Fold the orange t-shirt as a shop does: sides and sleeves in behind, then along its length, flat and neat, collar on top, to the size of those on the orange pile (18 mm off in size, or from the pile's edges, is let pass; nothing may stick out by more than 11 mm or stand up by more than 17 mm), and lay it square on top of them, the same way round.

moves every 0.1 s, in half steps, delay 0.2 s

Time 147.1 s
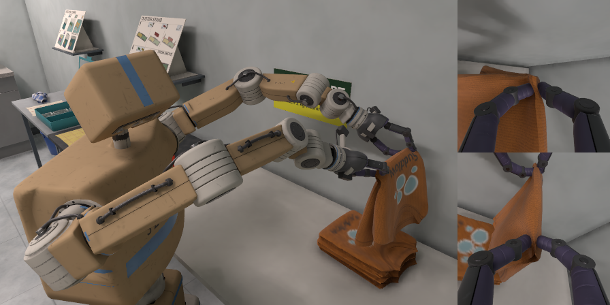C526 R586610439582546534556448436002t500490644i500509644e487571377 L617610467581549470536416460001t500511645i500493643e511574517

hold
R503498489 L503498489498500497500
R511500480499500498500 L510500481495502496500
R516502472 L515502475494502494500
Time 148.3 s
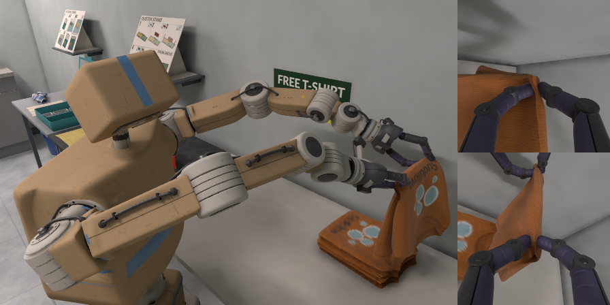C526 R595613429583545533555446437002t500490644i500509644e490575374 L626613457584541465529410466001t500511645i500494643e515582508

R510516481499500498500 L506518483495498496500
R509518483499498498500 L505518485
R505518488 L504516491498498497500
R499516491 L499516494
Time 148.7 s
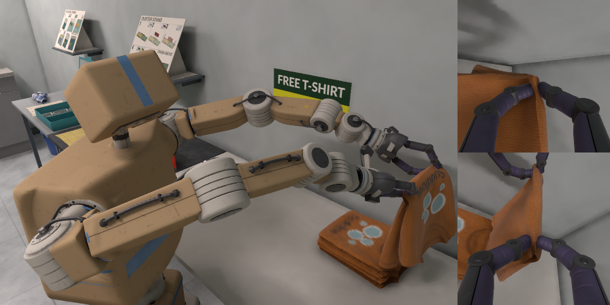C526 R598617425583545533555444438002t500490644i500509644e490577373 L629617453586537464527408470001t500511645i500494643e517587503

R495514496 L495514499
R493512500 L492514502
R494512501501500502500 L490512503501500502500
R492510502 L490510503
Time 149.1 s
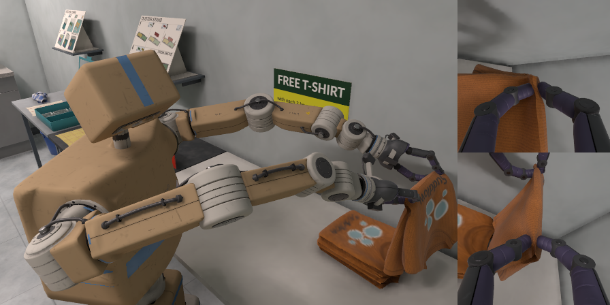C526 R599621424583544534555444438002t500490644i500509644e491580372 L630621452587536465526408471001t500511645i500494643e517590501

R492508502503500501500 L492506502503500501500
R493504500 L492502502
L493498500
hold
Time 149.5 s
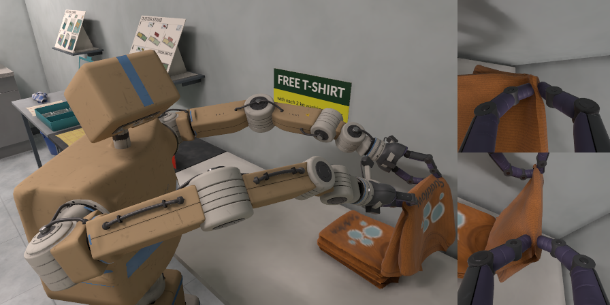C526 R598624425583545534556445438002t500490644i500509644e492581372 L629624453586537465527409470001t500511645i500494643e517591503

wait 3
L493496500
L492496502
L492496502
hold
hold
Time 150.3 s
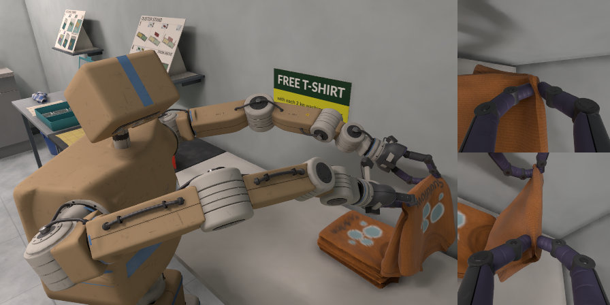C526 R598624425583545534556445438002t500490644i500509644e492581372 L629624453586537465527409470001t500511645i500494643e517591503

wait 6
R489498504501502502500 L490498506502502503500
R484500512502502503500 L482498513506502506500
R480500517504500502500 L480500517508500507500
R478502518505500504500 L480500517508500507500
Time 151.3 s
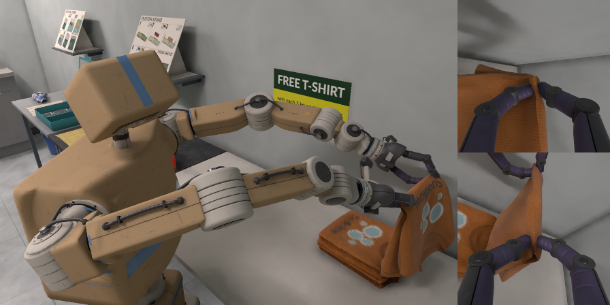C526 R597624426582545534556446437002t500490644i500509644e492581372 L628624454585539465528409468001t500511645i500494643e517591504

R479504515505502504500 L480504517508500507500
R478506518505502504500 L478506518509502508500
R479508519507500505500 L478506518509502508500
R478510518507500505500 L477508520509500508500
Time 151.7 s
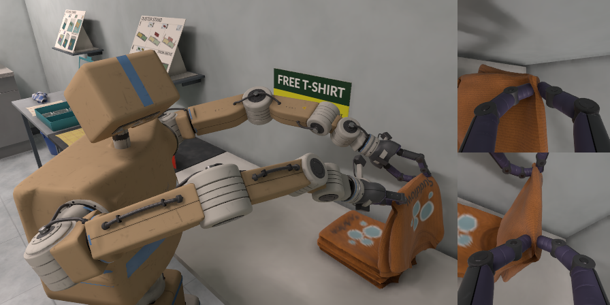C526 R594625430581547535557450435002t500490644i500509644e491580373 L625625458583545467532413463001t500511645i500493643e517587508

R478512518506500506500 L477510520509500508500
R476514519506500506500 L477512520510500510500
R477518520507500505500 L479516519510500510500
R479522519507500505500 L478520518512500509500
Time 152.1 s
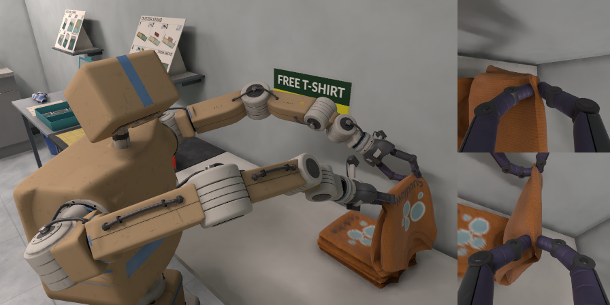C526 R590628434579548537559455433002t500490644i500509644e491580373 L621628462580552470537418457001t500511645i500493643e516584511

R479524519508500507500 L478522518513500511500
R476526519508500507500 L477524520511500512500
R478526518508500507500 L477524520510500510500
R476526519508500507500 L477526520512500509500
